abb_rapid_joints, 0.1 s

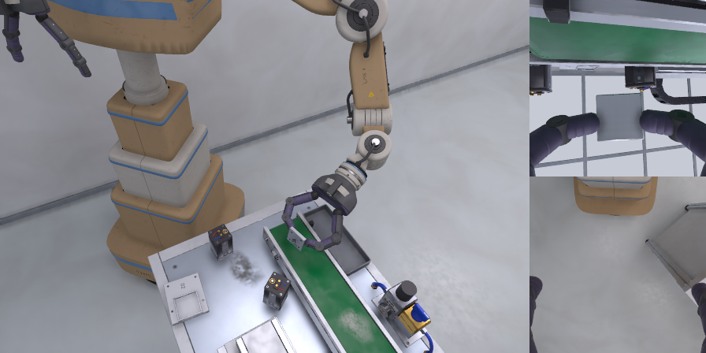R joints 124 -13 -94 92 -77 32 107, 283 24 1116, 0 0 -100, 0 100 0, 126, tips 0 -74 146, 0 74 147. L joints 9 77 -71 64 39 40 -7, 376 547 900, 79 -45 -42, 49 87 0, 30, tips 0 25 131, 0 -22 131. Torso joints 570. Camera 720 560 1461, -64 -16 -75, -28 96 4
T_ROB_R: MoveAbsJ [124.0,-12.6,-93.9,91.6,-76.8,32.2,107.0], vmax, fine, tool0;
T_ROB_R: g_MoveTo 126.1;
T_ROB_R: Set_thumb [0.0,-74.4,146.1];
T_ROB_R: Set_index [0.0,73.6,146.7];
T_ROB_L: MoveAbsJ [9.5,77.3,-71.5,64.2,39.3,39.8,-7.2], vmax, fine, tool0;
T_ROB_L: g_MoveTo 30.4;
T_ROB_L: Set_thumb [0.0,25.2,130.7];
T_ROB_L: Set_index [0.0,-21.7,130.5];
Set_torso [570.3];

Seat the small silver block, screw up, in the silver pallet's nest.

T_ROB_L: MoveAbsJ [2.1,68.8,-66.2,56.2,50.5,38.3,-2.1], vmax, fine, tool0;
T_ROB_L: g_MoveTo 15.5;
T_ROB_L: Set_thumb [0.0,15.9,126.3];
T_ROB_L: Set_index [0.0,-7.5,123.5];
